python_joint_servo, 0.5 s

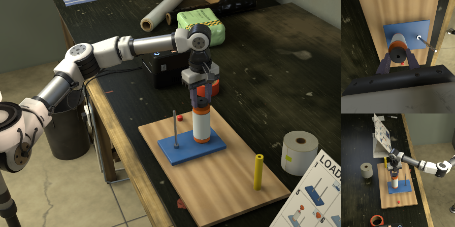R joints -61 102 84 73 80 99 52, 795 236 194, 0 1 -100, -92 -40 0, 41. Torso joints 611. Camera 605 -952 995, 6 82 -57, 99 -11 -6
arm.servo_j([-1.059, 1.789, 1.462, 1.281, 1.396, 1.733, 0.916])
arm.gripper.move(0.041)
torso.move(0.611)

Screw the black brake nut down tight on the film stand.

arm.servo_j([-1.052, 1.760, 1.427, 1.280, 1.433, 1.766, 1.980])
arm.gripper.move(0.031)
